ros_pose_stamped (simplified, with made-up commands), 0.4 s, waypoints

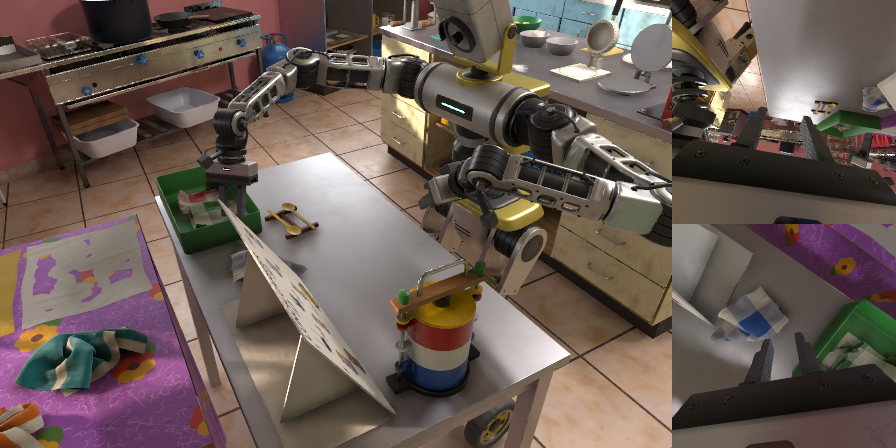R 609 -191 130, 21 20 -96, 65 -76 -2, 31. L 278 140 207, -13 -70 -71, 98 -18 0, 48. Base. Camera 920 800 757, -43 -71 -56, -84 53 -4
right_pose: {position: {x: 0.6094, y: -0.1910, z: 0.1301}, orientation: {x: -0.928, y: -0.344, z: -0.133, w: 0.058}}
right_gripper: {position: 0.0311}
left_pose: {position: {x: 0.2785, y: 0.1401, z: 0.2074}, orientation: {x: 0.710, y: 0.590, z: -0.294, w: 0.245}}
left_gripper: {position: 0.0482}
base: {forward: 0.0000, left: 0.0000, turn_left: 0.000}

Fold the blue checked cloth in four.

right_pose: {position: {x: 0.6427, y: -0.1002, z: 0.0640}, orientation: {x: -0.854, y: -0.484, z: -0.167, w: 0.096}}
left_pose: {position: {x: 0.2787, y: 0.1402, z: 0.2071}, orientation: {x: 0.710, y: 0.590, z: -0.294, w: 0.245}}
